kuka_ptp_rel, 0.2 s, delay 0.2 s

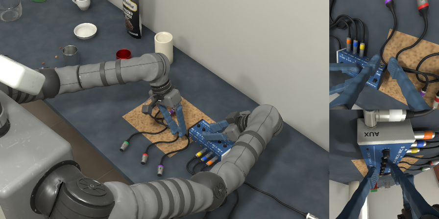R joints 54 15 -36 41 117 -102 -58, 655 -90 819, -7 74 -67, -99 -11 -1, 28. L joints 53 15 -57 78 92 -100 80, 588 -10 823, 5 -35 -94, 1 94 -35, 17. Camera -290 -798 2142, 50 48 -72, 68 -74 -2

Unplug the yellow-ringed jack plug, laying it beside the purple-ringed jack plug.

R: GRIP(28.2)
L: PTP_REL {A1 -1.13, A2 -2.56, A3 0.22, A4 -3.98, A5 -2.03, A6 3.89, A7 -4.54}
